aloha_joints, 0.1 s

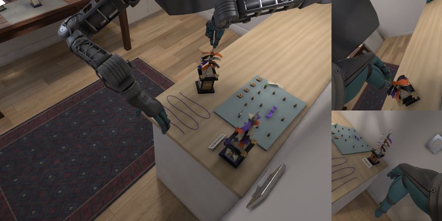R joints -24 55 23 122 76 -68 -26, 412 -385 1016, 1 0 -100, 78 63 0, 96, tips 15 -12 123, 21 106 124, 4 106 125, -13 107 122. L joints 93 13 -101 122 124 -85 -96, 191 12 1077, 1 3 -100, 93 -36 0, 6, tips 14 -34 125, 24 -55 126, 7 -56 125, -10 -41 64. Torso joints 451. Base. Camera 815 -533 1612, -55 28 -79, 43 90 1
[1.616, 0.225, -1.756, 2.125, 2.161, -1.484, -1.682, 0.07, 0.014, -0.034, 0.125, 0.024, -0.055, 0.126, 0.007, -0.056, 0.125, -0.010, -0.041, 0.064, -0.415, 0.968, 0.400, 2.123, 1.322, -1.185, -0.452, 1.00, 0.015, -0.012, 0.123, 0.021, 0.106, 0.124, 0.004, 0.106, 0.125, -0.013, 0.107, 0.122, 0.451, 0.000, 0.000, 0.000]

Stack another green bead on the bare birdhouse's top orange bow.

[1.593, 0.221, -1.780, 2.117, 2.129, -1.471, -1.690, 0.00, 0.015, -0.037, 0.124, 0.024, -0.051, 0.125, 0.007, -0.055, 0.125, -0.010, -0.041, 0.064, -0.415, 0.968, 0.401, 2.123, 1.322, -1.185, -0.452, 1.00, 0.015, -0.012, 0.123, 0.021, 0.106, 0.124, 0.004, 0.106, 0.125, -0.013, 0.107, 0.122, 0.450, 0.000, 0.000, 0.000]
